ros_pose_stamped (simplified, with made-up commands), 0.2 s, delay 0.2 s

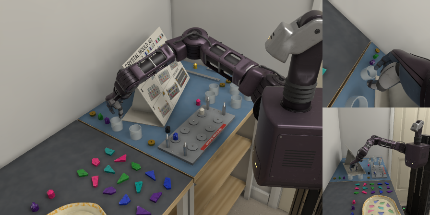R 597 -264 105, -4 -5 -100, 83 -56 -1, 18, tips 13 18 104, 13 61 106, 5 36 62, -9 33 56, -18 33 50. Base. Camera 256 618 759, 15 -81 -57, -99 -15 -6
pose: {position: {x: 0.5967, y: -0.2642, z: 0.1054}, orientation: {x: 0.883, y: 0.468, z: -0.029, w: 0.012}}
gripper: {position: 0.0176}
thumb: {thumb_x: 0.0127, thumb_y: 0.0182, thumb_z: 0.1042}
index: {index_x: 0.0129, index_y: 0.0605, index_z: 0.1056}
middle: {middle_x: 0.0052, middle_y: 0.0364, middle_z: 0.0621}
ring: {ring_x: -0.0086, ring_y: 0.0334, ring_z: 0.0558}
little: {little_x: -0.0181, little_y: 0.0330, little_z: 0.0503}
base: {forward: 0.0000, left: 0.0000, turn_left: 0.000}

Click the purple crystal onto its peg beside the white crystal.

pose: {position: {x: 0.6325, y: -0.3007, z: 0.1049}, orientation: {x: 0.936, y: 0.351, z: 0.034, w: -0.012}}
gripper: {position: 0.0183}
thumb: {thumb_x: 0.0128, thumb_y: 0.0176, thumb_z: 0.1041}
index: {index_x: 0.0128, index_y: 0.0606, index_z: 0.1056}
middle: {middle_x: 0.0052, middle_y: 0.0366, middle_z: 0.0618}
little: {little_x: -0.0179, little_y: 0.0330, little_z: 0.0504}
base: {forward: 0.0000, left: 0.0001, turn_left: 0.001}
